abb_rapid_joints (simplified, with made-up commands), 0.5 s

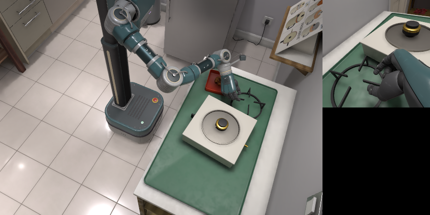R joints 67 20 -87 82 18 -94 156, 676 -61 83, 62 13 -77, 21 -98 0, 14, tips 15 26 125, 15 67 126, 7 44 74, -10 40 66, -21 39 60. Torso joints 720. Base. Camera 610 -937 1216, -20 48 -85, 90 43 3
MoveAbsJ [67.0,19.6,-86.9,82.5,18.2,-94.4,156.4], v10, fine, tool0;
g_MoveTo 14.2;
Set_thumb [15.2,26.1,124.5];
Set_index [15.0,66.7,125.5];
Set_middle [6.6,43.8,74.3];
Set_ring [-9.8,40.2,66.1];
Set_little [-21.3,39.1,59.6];
Set_torso [720.3];
Set_base [0.0,0.0,0.0];

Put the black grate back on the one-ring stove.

MoveAbsJ [65.7,16.6,-87.0,74.8,17.0,-89.6,155.8], v80, fine, tool0;
g_MoveTo 2.1;
Set_thumb [15.2,35.0,124.6];
Set_index [16.1,56.7,125.7];
Set_middle [6.5,44.1,73.7];
Set_ring [-9.9,40.4,65.7];
Set_little [-21.0,39.2,58.9];
Set_base [-0.1,0.2,0.0];
